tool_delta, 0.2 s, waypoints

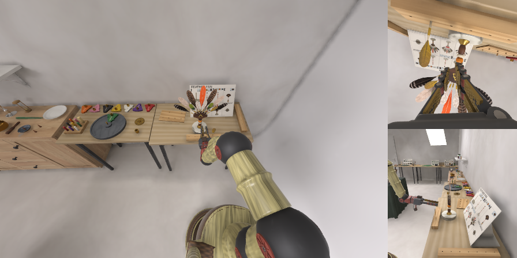R 84 795 621, 0 17 99, -97 26 -4, 16. Base. Camera 938, 0 79 62, 100 0 0

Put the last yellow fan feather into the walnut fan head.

R548481484499500511500 B500500500
